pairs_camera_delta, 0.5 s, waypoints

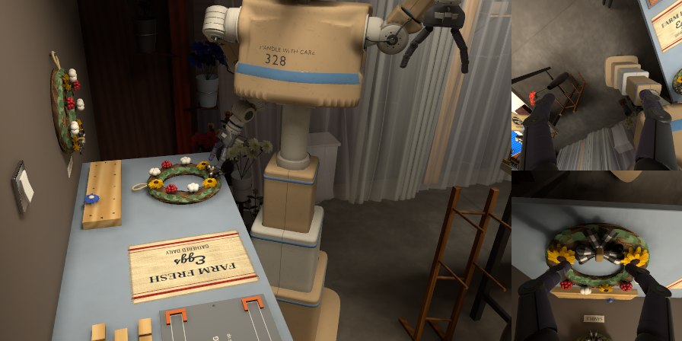R -164 -29 1743, -50 82 28, 26 45 -86, 84, tips 0 -49 146, 0 52 147. L 454 -268 1140, -3 89 46, -97 -14 21, 126, tips 0 75 146, 0 -74 147. Base. Camera 1719, 3 -89 -46

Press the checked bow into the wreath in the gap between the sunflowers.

R: position x=-36 y=-78 z=+34 rotation rx=+2.4 ry=-3.2 rz=-7.9 grip=+4 thumb thumb_x=+0 thumb_y=-4 thumb_z=+0 index index_x=+0 index_y=+0 index_z=+0 | L: position x=+0 y=-1 z=+1 rotation rx=+0.0 ry=+0.0 rz=+0.1 | base forward=+0 left=+0 turn_left=+0.0
